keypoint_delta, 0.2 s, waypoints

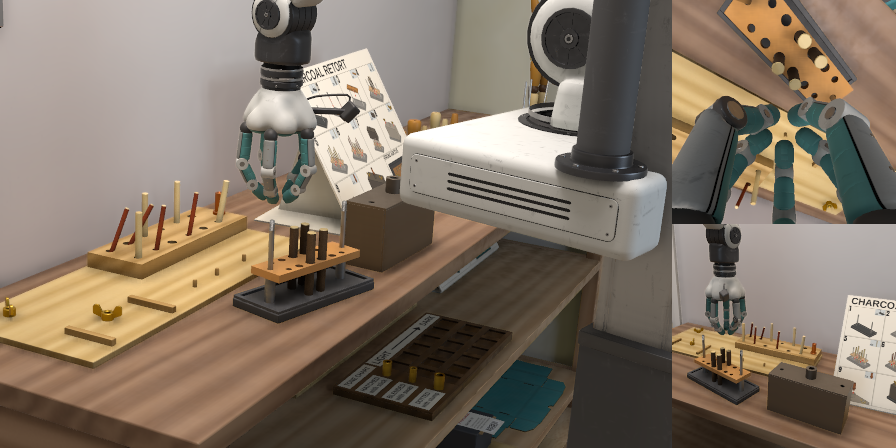R -61 423 1545, 0 100 1, -75 0 -67, 22, tips 0 -19 147, 18 -6 147, 11 15 147, -11 16 147, -18 -6 147. Base. Camera 580, 2 29 96, 100 -6 0

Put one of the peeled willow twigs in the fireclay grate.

R447493511504500499495500496t500500500i500500500m500500500r500500501l500500501 B500500500
